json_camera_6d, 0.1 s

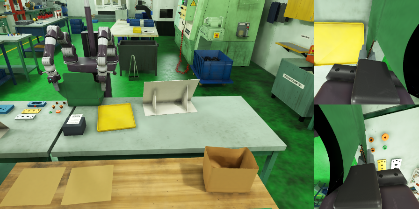R -765 -121 1573, 4 82 57, 5 56 -82, 6. L -415 -123 1591, -9 82 56, -5 -57 82, 6. Base. Camera 1695, 2 -87 -49
{"right": {"position": [-0.765, -0.121, 1.573], "rotation": [0.998, -0.060, 0.023, 0.053, 0.565, -0.823], "gripper": 0.006}, "left": {"position": [-0.415, -0.123, 1.591], "rotation": [-0.995, -0.043, -0.092, -0.051, -0.569, 0.821], "gripper": 0.006}, "base": [0.000, 0.000, 0.000]}

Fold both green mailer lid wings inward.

{"right": {"position": [-0.757, -0.125, 1.579], "rotation": [0.996, 0.025, -0.089, -0.088, 0.562, -0.822], "gripper": 0.000}, "left": {"position": [-0.423, -0.127, 1.597], "rotation": [-0.978, 0.042, -0.203, -0.191, -0.561, 0.805], "gripper": 0.000}, "base": [0.000, 0.000, 0.000]}
